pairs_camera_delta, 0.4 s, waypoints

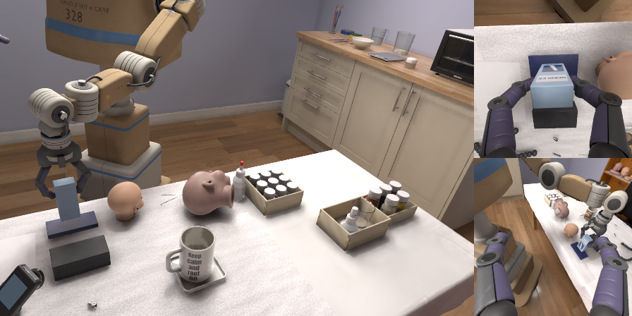R -629 -286 881, 86 43 27, 5 46 -89, 126, tips 0 -74 146, 0 74 147. L -425 82 870, -16 80 59, 86 -18 48, 42, tips 0 29 146, 0 -30 146. Camera 676, 11 -85 -51

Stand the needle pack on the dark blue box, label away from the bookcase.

R: position x=+0 y=+0 z=+0 rotation rx=+0.0 ry=+0.0 rz=+0.0 | L: position x=+0 y=+2 z=+0 rotation rx=-0.1 ry=+0.4 rz=+0.5 grip=-15 thumb thumb_x=+0 thumb_y=-9 thumb_z=-2 index index_x=+0 index_y=+14 index_z=-3
